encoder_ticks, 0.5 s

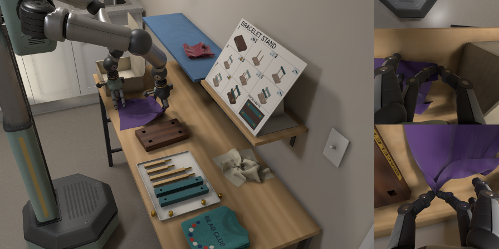R joints 78 20 -123 76 -36 -5 57, 581 -94 81, 18 19 -97, -2 98 19, 1, tips 0 -12 145, 23 77 145, 0 7 146, -23 77 145. L joints 62 22 -115 94 -63 -37 68, 386 140 28, 11 15 -98, 7 98 16, 0, tips 0 9 146, 23 -78 145, 0 -5 148, -23 -78 145. Torso joints 933. Base. Camera 81 -1495 1113, 33 72 -61, 92 -39 3
2933,2275,644,2907,1637,1987,2695,1,0,-12,145,23,77,145,0,7,146,-23,77,145,2752,2303,744,3120,1331,1627,2824,0,0,9,146,23,-78,145,0,-5,148,-23,-78,145,933,0,0,2048

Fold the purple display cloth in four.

2934,2276,644,2910,1637,1986,2695,0,0,-5,141,23,77,145,0,-3,141,-23,77,145,2752,2294,744,3121,1309,1616,2846,20,0,20,145,23,-98,133,0,-19,146,-23,-101,131,933,0,0,2048
